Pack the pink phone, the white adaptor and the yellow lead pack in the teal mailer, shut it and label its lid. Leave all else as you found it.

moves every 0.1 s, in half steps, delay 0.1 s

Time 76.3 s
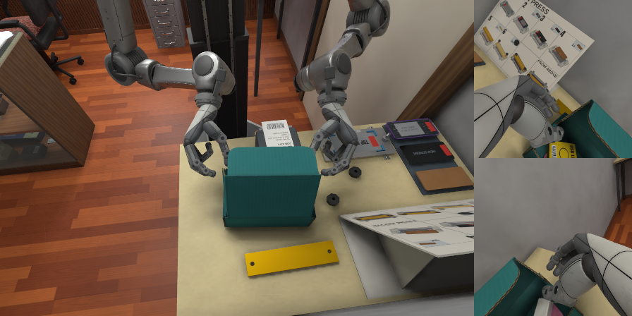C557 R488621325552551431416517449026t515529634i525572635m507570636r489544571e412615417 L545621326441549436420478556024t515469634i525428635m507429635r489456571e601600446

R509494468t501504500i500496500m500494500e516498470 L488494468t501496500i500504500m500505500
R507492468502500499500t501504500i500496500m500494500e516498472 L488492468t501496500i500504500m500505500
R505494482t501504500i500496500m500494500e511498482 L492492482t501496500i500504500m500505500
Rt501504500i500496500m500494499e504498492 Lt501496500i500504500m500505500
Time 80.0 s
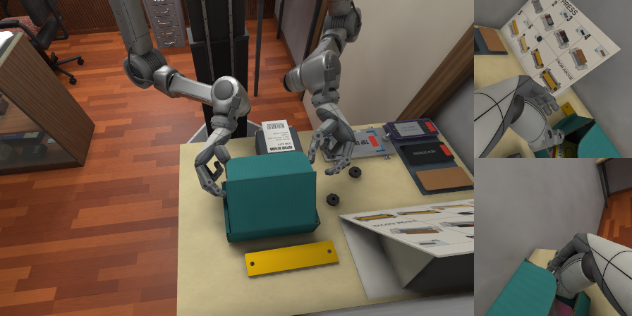C557 R491628314543547423410519461001t517542634i525560636m507560635r489545562e427616414 L550622327450547427414467538039t514477634i526422635m507421635r489455567e588608452

L519460402535516497500t498511500i500489500m500489500e553442349
L503466403535520499500t499509500i500491500m500492500e535438353
L479472412532524502500m500496500e516440365
L461480424531526505500
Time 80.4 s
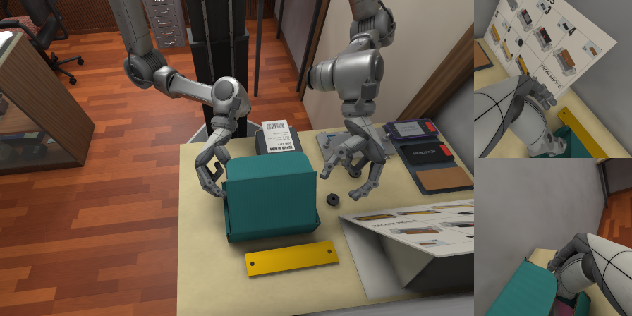C557 R491628314543548423410519461001t517542634i525559635m507560635r489545562e427616414 L554616309444563446417459539065t512489634i526408635m507407636r489457571e598597424

L443492438529526506500
L432496450525526507500
Rt499503499m500499500r500500501 L420502460523528507500
R499498503t499503499 L418506465523530507500
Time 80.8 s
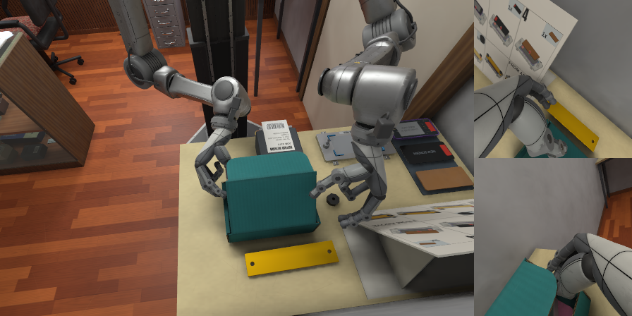C557 R491628314543548423410519461001t517542634i525559635m507560635r489545562e427616414 L543614296433569471427447544069t512492634i525406635m507406635r489457571e595587401

Rt499503499i500498499 L417508470524530509500e454460420
Rt499503499 L418510473522530510500e449460426
Rt499503499 L423512476520530510500e443462432
Rt499503499 L428518479520530510500e438464436
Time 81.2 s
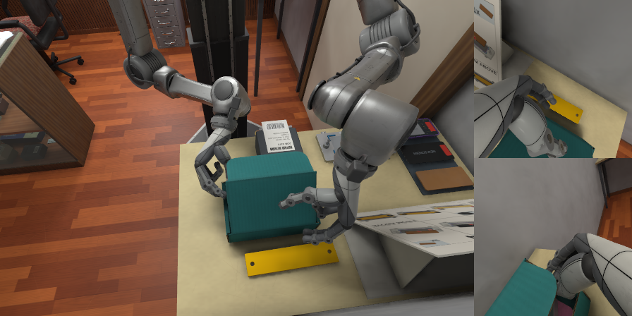C557 R491628314543548423410519461002t517542634i526559635m507560635r489545563e427616414 L526616291425566498441435548069t512492634i525406635m507406635r489457571e586580385

Rt499503499 L439524486518528509500
Rt499503499 L448530493515526508500
Rt499503499 L452540507510516505500
Rt499503499 L453546517
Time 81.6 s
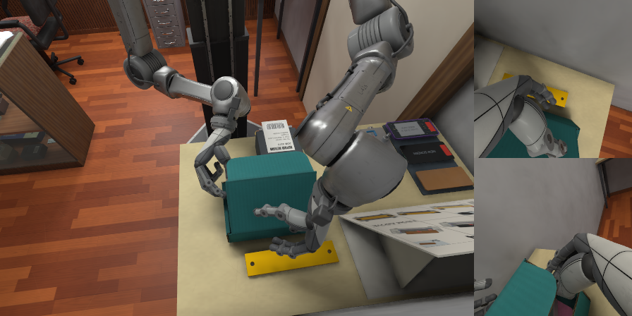C557 R491628314543548423410519461002t517542634i526559635m507560635r489545563e427616414 L512621288423559523457425550069t512492634i525406635m507406635r489457571e573573374

Rt499503499 L467542523
Rt499503499 L481526521
Rt499504499m499498499 L494512514
Rt499504499 L498504507
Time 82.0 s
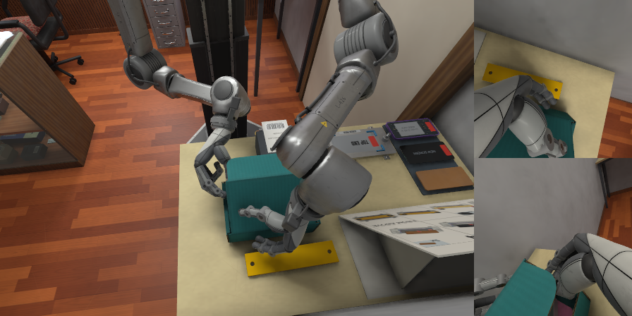C557 R491628314543548423410519461002t517542634i526559635m507560635r489545563e427616415 L505630292423558526459423549069t512492634i525406635m507406635r489457571e568577375

Rt499504499
Rt499504499
Rt499504499
Rt499504499
Rt499504499
R503498501t499504499
Rt499504498
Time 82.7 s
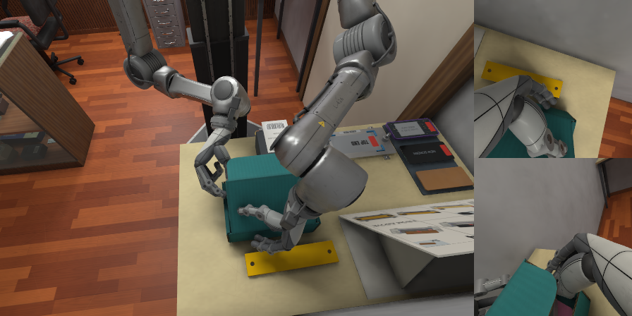C557 R491628314543548423410519461001t517542634i526559635m506560635r489545563e427616415 L505630292423558526459423549070t512492634i525406635m507406635r489457571e568577376

Rt499503498
Rt499503499
Rt498503499 Lt500499500
Rt499502500i500499500m500499500
R498498501t500501500i500501500m500500501
R496498501t500499500m500501500
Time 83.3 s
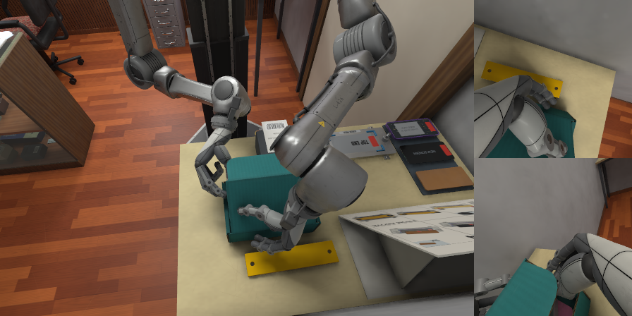C557 R491628314543548423410519461002t517542634i526560635m506560635r489545563e427616414 L505630292423558526459423549070t512492634i525406635m507406635r489457571e568577376

Ri500501500
R493496511t500499499i500501500m500502499
R488492527t500499500i500502500m500502500
R473486540t499495499i500506500m500505500e472500525 Lt500498500
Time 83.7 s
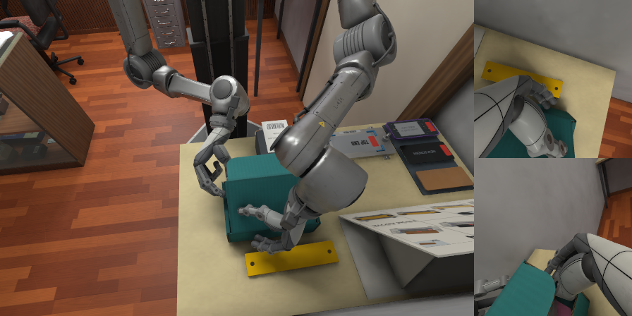C557 R490628315543548423410519461006t517539634i526561635m506562635r489545563e426616415 L505630292423558526459423549070t512492634i525406635m507406635r489457571e568578376

R454480542t499493500i500507500m500506501r500499504e457498528 Lt500499500
R448478533498496507500t499493499r500499506
R457480524496492520500t499496500r500499506 Lt500501500
R474480519493488530500t500500501r500499504
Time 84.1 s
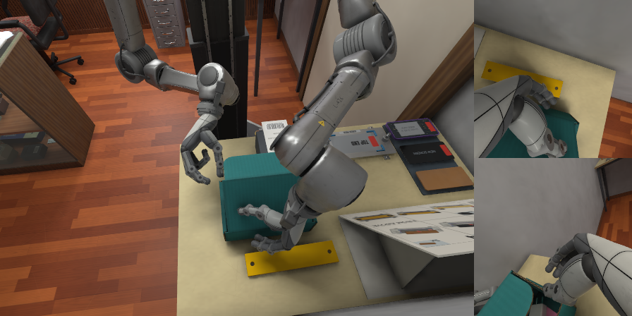C557 R482624322543549424410515459020t516532633i526568635m506568635r489544568e418616421 L505630292423558526458424549069t512491634i525406635m507406635r489457571e568577376

R487480519490484535500
R496480520490484535500e465492482
R503480522490484535500r500500501
R509480522491484537500
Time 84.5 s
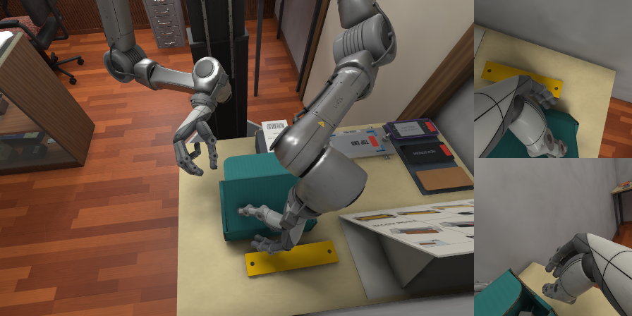C557 R479620326538554425414491450019t516532635i526568635m506568636r489543571e410615420 L505630292423558526459423549069t512492634i525406635m507406635r489457571e568577376

R514480523489482537500
R517478522488482535500
R521480521490484535500e490494474
R525480519490484535500e495494470
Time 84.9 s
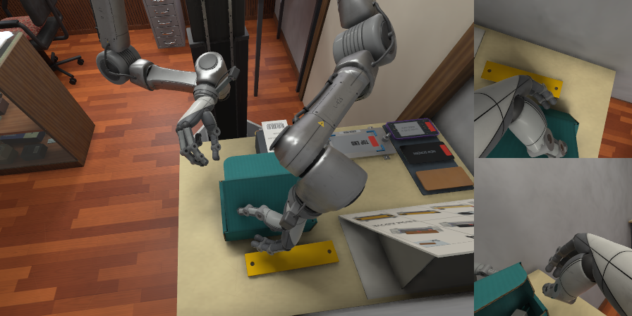C557 R482616330533558425427466441019t516532635i526568635m506568636r489543571e407614417 L505630292423558526458423549069t512492634i525406635m507406635r489457571e568577376

R529480520490482535500e497496471
R531480519490482535500e502498472
R533480517490484535500e505496469
R534480514488484535500
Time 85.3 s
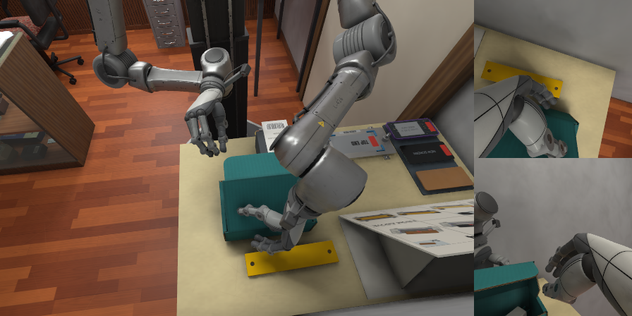C557 R487613334526560425445445437019t516532635i526568635m506568636r489543571e406613412 L505630292423558526458423549070t512492634i525406635m507406635r489457571e568577376

R538482513488484535500
R538482513491482537500
R539484511491482537500
R536486508490484535500
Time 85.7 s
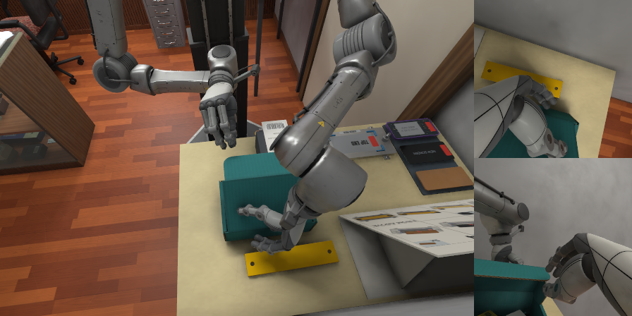C557 R495609336519561423470429437019t516532635i526568635m506568636r489543571e408612406 L505630292423558526458423549070t512492634i525406635m507406635r489457571e568577376

R535488506490484535500e510492459
R530492503490484535500
R525498499488484535500
R522508489490488528500
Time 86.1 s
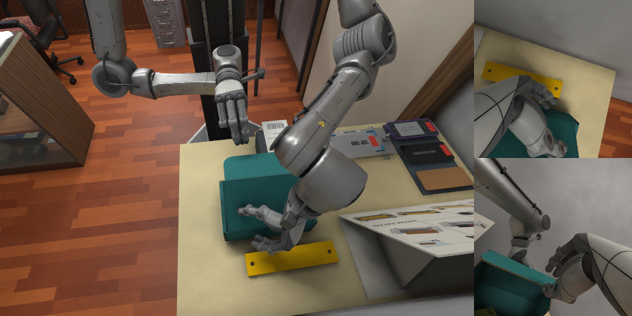C557 R501607337512559420496420440019t516532635i526568635m506568636r489543571e410611399 L505630292423558526458423549070t512492634i525406635m507406635r489457571e568577376

R523520472497494516500
R519522469
R511512482500498500500
hold
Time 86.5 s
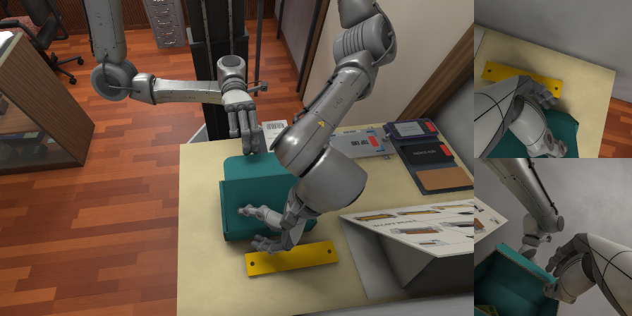C557 R505611331509558419507418443019t516532635i526568635m506568636r489543571e412609394 L505630292423558526458423549070t512492634i525406635m507406635r489457571e568577376

hold
hold
hold
R494512495500502500500 L495498506
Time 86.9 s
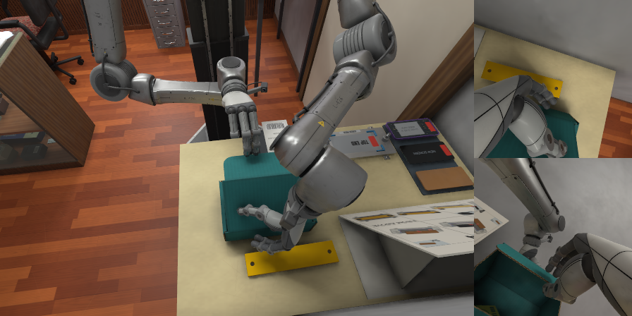C557 R505611331510558419507418443019t516532635i526568635m506568636r489543571e412609394 L505630292423558526458423549069t512492634i525406635m507406635r489457571e568577376

R490524488500504500500e498496492 L492498509502500499500
R492528488
R497526490504500501500
R501526491507500502500m501500500 L499498504498500501500
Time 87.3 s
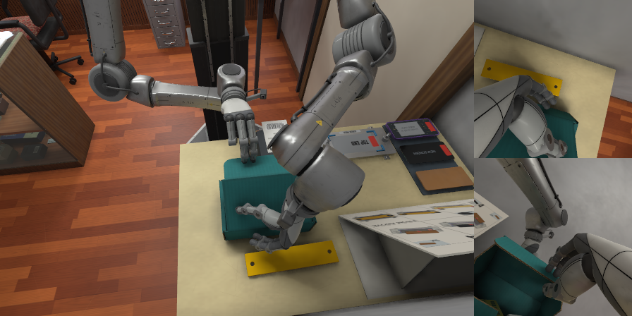C557 R504616329509558419506418443020t516532635i526568635m506568636r489543571e411609393 L504630293423558526458423548069t512492634i525406635m507406635r489457571e568577376

R501526489509500501500 L497498505496500501500
R501524491509500501500 L499498504494500500500
R502522493511500501500 L500500506493500498500
R501522496513500502500 L500500508489500499500
